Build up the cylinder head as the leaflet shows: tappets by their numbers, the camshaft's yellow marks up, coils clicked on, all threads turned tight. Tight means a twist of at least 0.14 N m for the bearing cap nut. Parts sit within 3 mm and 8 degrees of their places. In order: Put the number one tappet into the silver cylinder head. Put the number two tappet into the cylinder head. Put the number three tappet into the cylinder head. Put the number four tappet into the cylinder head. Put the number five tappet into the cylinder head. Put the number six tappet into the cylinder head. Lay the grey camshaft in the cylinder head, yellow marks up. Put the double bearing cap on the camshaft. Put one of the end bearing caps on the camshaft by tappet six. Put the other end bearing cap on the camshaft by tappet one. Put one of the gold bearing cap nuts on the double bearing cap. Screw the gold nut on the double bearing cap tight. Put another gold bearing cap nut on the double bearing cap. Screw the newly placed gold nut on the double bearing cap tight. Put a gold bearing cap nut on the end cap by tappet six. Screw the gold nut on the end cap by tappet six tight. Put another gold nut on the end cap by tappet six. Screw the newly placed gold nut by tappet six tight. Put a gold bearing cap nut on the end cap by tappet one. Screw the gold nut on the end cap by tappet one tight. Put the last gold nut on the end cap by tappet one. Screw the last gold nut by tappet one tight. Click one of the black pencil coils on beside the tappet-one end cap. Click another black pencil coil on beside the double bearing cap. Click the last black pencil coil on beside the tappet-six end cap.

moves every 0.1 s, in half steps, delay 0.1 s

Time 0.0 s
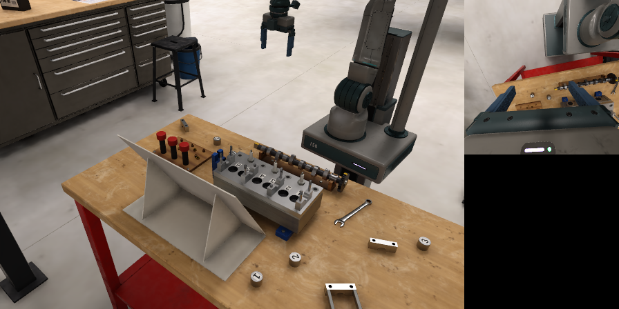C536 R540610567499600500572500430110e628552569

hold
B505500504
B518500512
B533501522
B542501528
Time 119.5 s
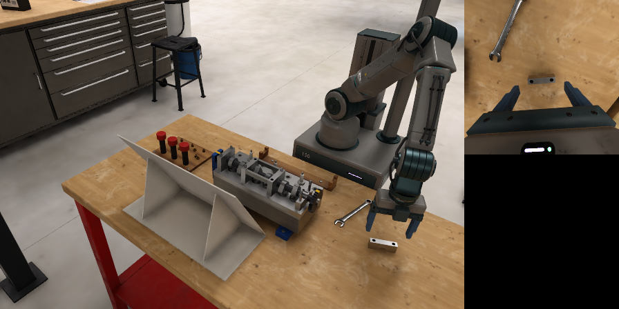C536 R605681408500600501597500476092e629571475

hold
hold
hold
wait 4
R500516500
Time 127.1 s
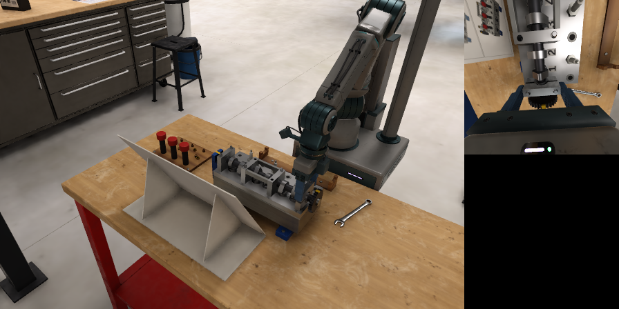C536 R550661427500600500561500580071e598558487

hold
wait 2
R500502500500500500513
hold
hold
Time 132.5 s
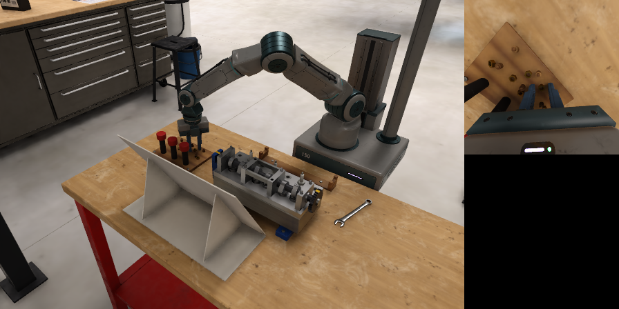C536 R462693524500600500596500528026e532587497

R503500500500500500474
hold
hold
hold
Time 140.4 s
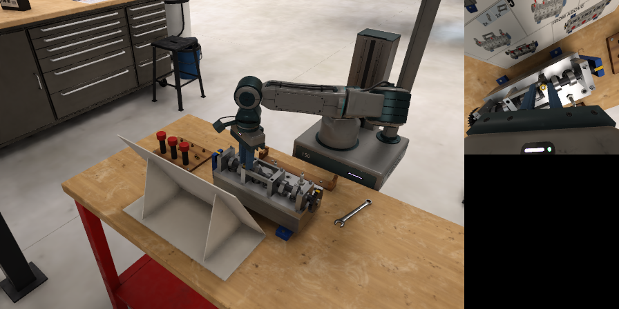C536 R509656451500600500449500586023e598603443

hold
hold
hold
R500498500500458500500
R500498500500412500500e503468516
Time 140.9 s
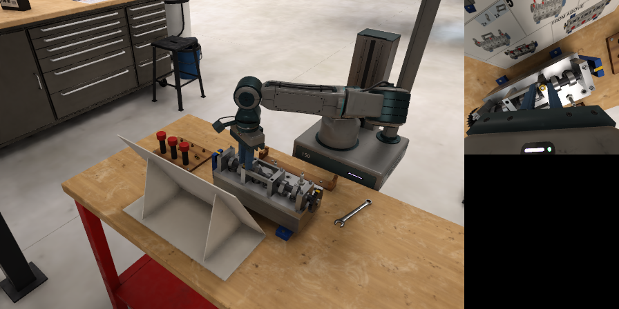C536 R509656451500600500449500586023e598603443

R501498502500390500500
R500500500502386499500e503458524
R500498500502384499500
R498500501500382500500e497456530
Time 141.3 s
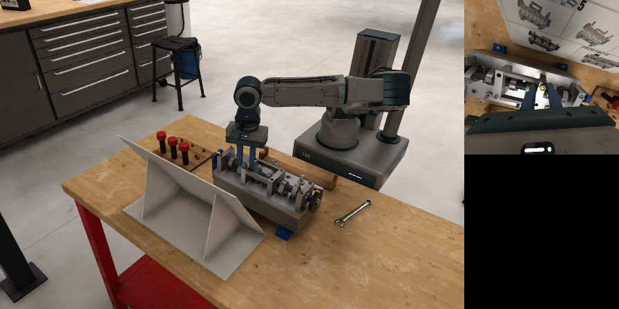C536 R509656451500600500402500518023e598595448

R500500503500382500500
R498500501501382502500
R500498500501382502500e493456535
R500500500502382499500
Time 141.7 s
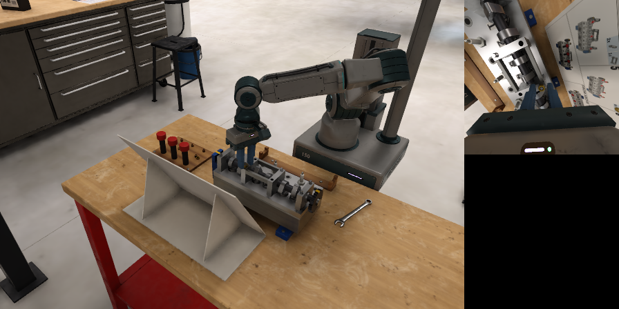C536 R509656451500600499425500434023e597584455

R500502500502382499500e488460537
R498500501500382500500
R501500502500384500500e486462542
R500500500500384500500
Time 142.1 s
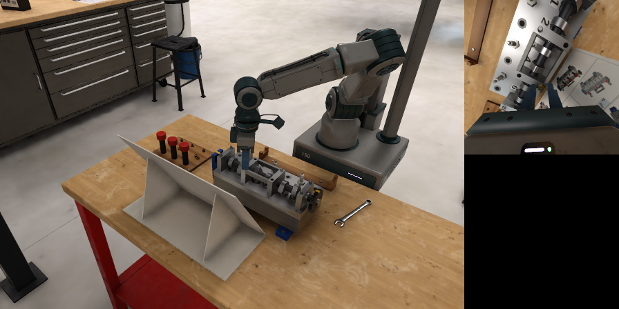C536 R509656451500600500504500400023e594575464

R498500501500382500500e480468541
R498498501500382500500
R500500500502382499500
R500500500502382499500e481478536
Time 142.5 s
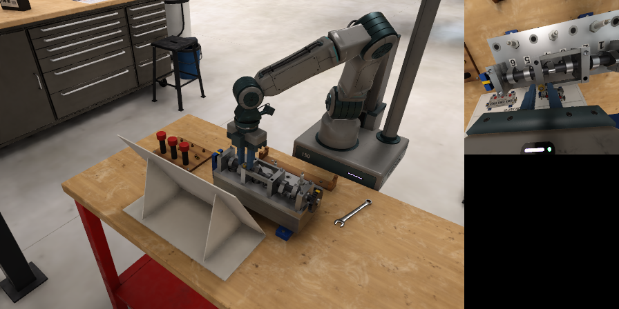C536 R509656451500600499580500440023e590568473

R500500500500382500500
R500500500500384500500
R498500501500384500500e481484530
R500500500500382500500
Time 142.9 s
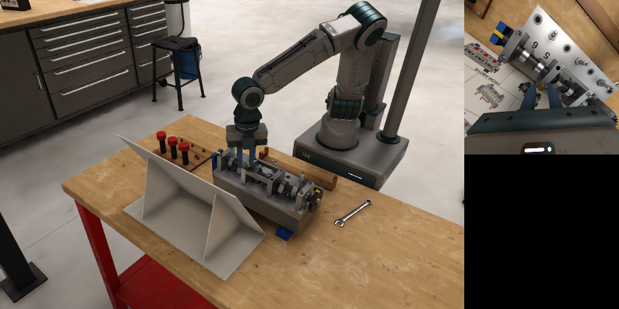C536 R509656451500600500597500524023e585563481

R502500499500382500500
R500500500500390500477e486492523
R498500501500432500500
R502500499500476500500
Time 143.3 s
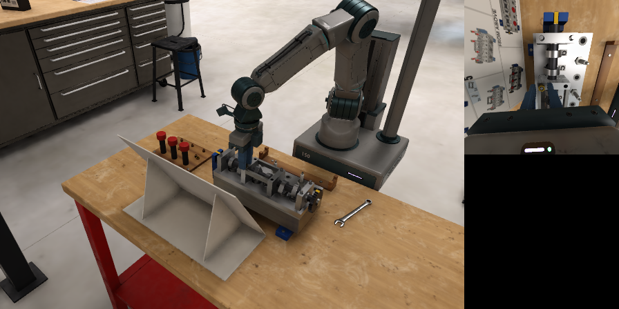C536 R509656451500600500548500587013e581561487

hold
R500500500
hold
hold
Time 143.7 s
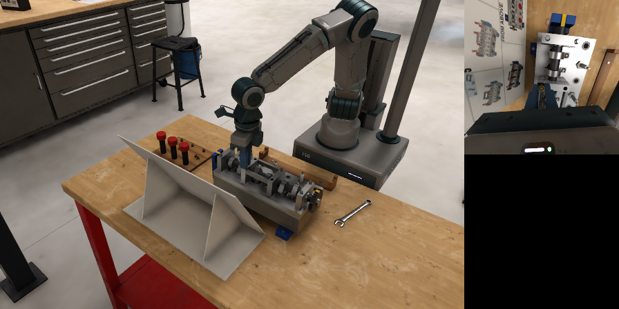C536 R509656451500600500545500589012e580561487

R500500500500534500500
R500500500500572500500
R500500500500596500500e517508477
R500500500500610500500
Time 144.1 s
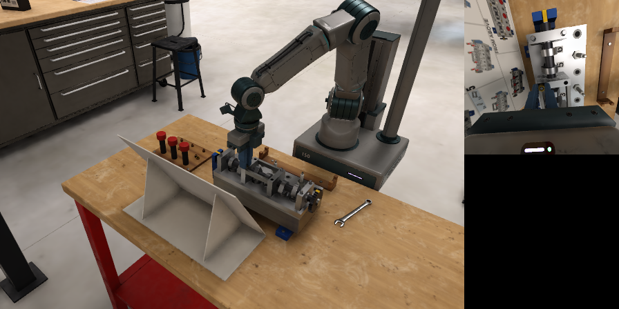C536 R509656451500600500573500568012e581561486

R500500500500616500500
R500500500500618500500e522516467
R500498500501618502500
R500498500501618502500e525522462
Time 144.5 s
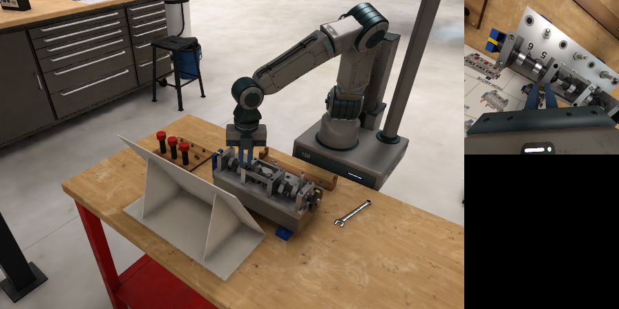C536 R509656451500600500599500488012e585564479

R500498500498618501500
R502498499498616501500e523526459
R502498499500616500500
R502498499500618500500
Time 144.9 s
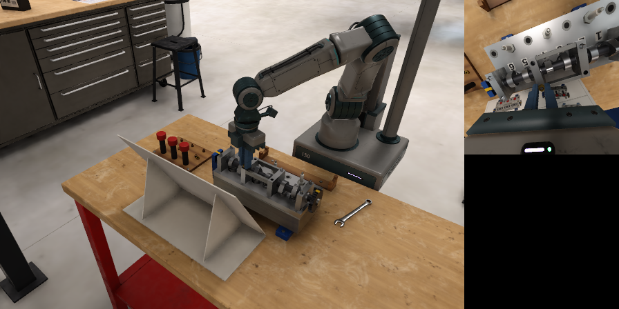C536 R509657451500600500553500415012e590569471

R502498499498618501500e521536457
R502496499498618501500
R502496499498618501500e517542459
R502496499498618501500
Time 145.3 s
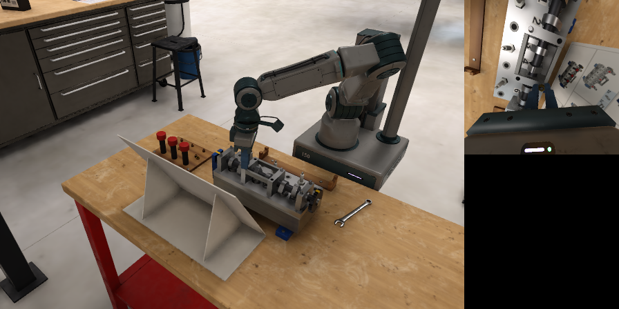C536 R509657451500600500467500406012e594577462

R502496499498616501500e511544461
R502496499498616501500
R502496499498618501500
R502496499498618501500e506546468
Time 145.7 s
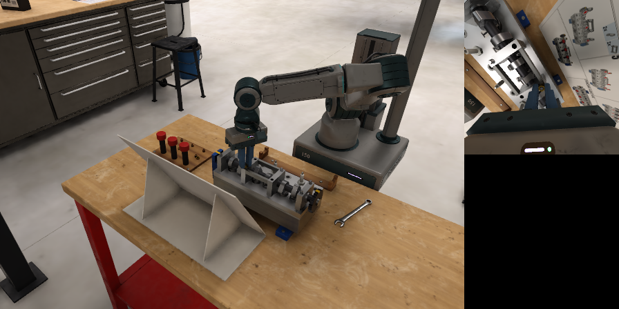C536 R509657451500600500406500466012e597587453

R503496497498618501500
R503496497498618501500e502546472
R503494497498618501500
R502494496498618501500e499544477
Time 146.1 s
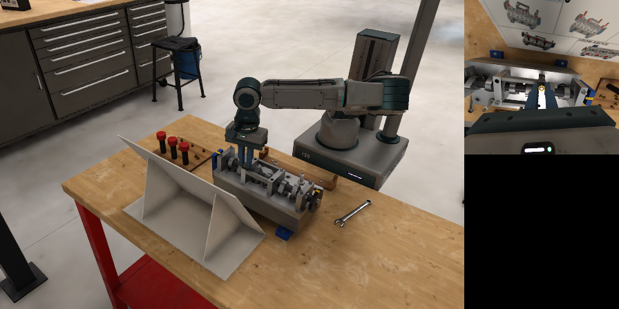C536 R509657451500600500414500552012e598597446

R502494496498616501500
R502494496498612501500e495538483
R502494496498584501500
R502494496498550501511
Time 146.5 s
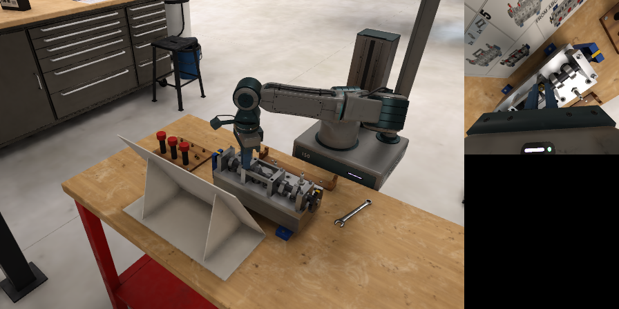C536 R509657451500600501482499598012e597606442

R502494496497522500500
R501498502
hold
hold
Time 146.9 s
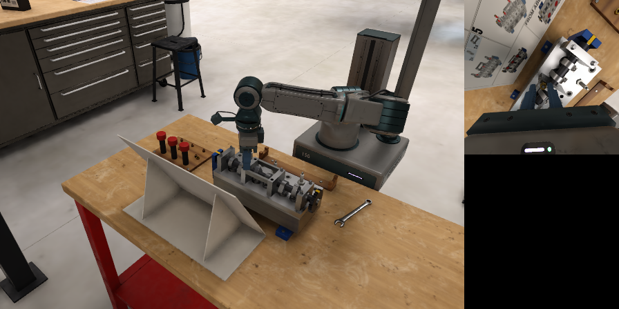C536 R509656451500600499496501600023e597608441

hold
R498500501
hold
R497500503
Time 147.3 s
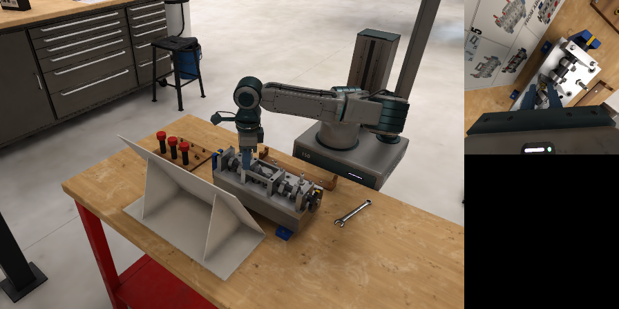C536 R509656451500600499496501600023e597608441

R498500501
hold
hold
R500500500500458500500e503492503
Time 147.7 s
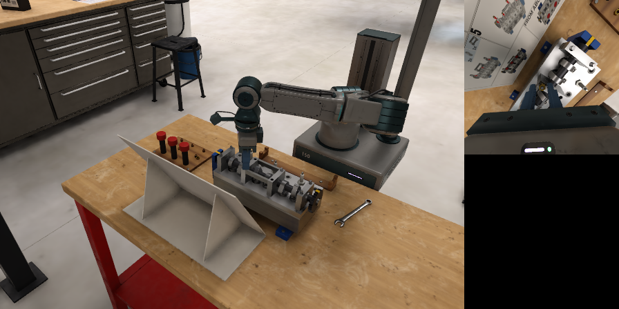C536 R509657451500600499496501600023e597607441

R500500500501412502500
R501500502501392502500e506464516
R501500502502386499500
R498500501502382499500e500458521
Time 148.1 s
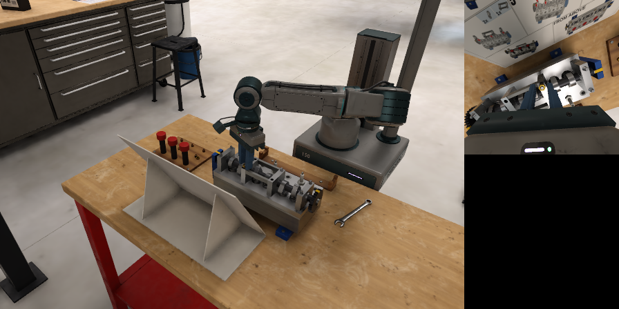C536 R509657451500600500438500578023e598603443

R498500501500382500500
R500500500500382500500e501456526
R500500500500382500500
R498500501501382502500
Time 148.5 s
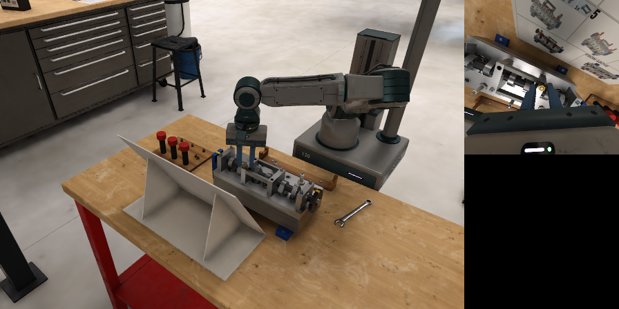C536 R509657451500600499400500500023e597593449

R498498501501382502500e494456532
R500498500502382499500
R500500500502382499500e489458536
R498500501500382500500
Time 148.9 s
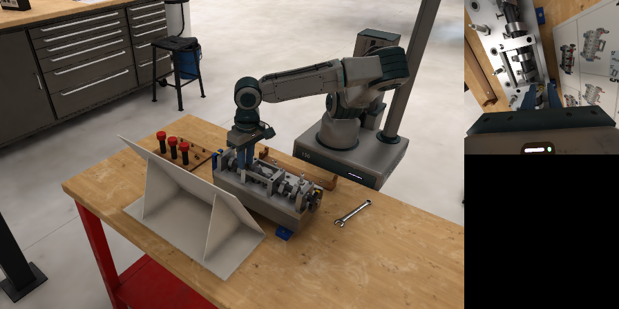C536 R509657451500600500429500430023e596583456

R500500503500384500500e487460540
R500500500502384499500
R500500500502382499500
R500500500500382500500e483466541
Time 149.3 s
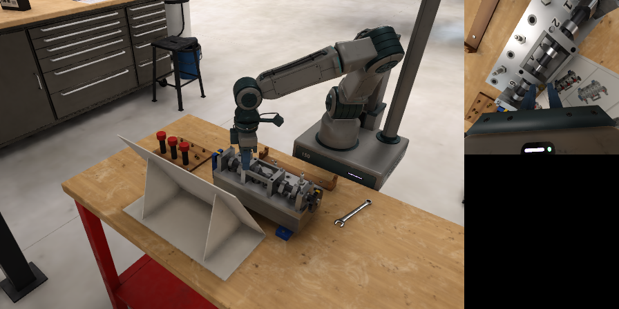C536 R509657451501600500521500402023e593574465

R500500500500382500500
R500500500500382500500
R498500501500384500500e480476538
R500500503500384500500
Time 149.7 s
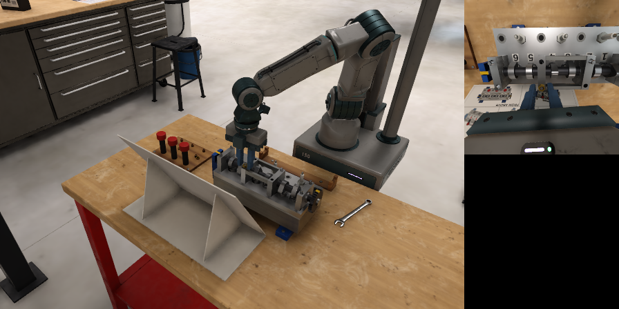C536 R509657451500600499589500455023e588567474

R502500499500382500500e481482533
R500500500500382500500
R500500500500390500477
R500500500500432500500
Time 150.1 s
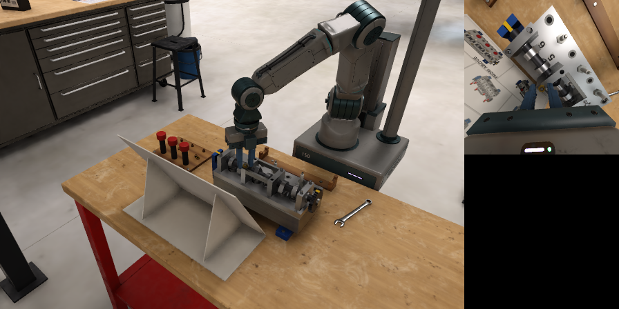C536 R509657451500600499592500540023e584563482

R500500500500476500500
hold
hold
hold
hold
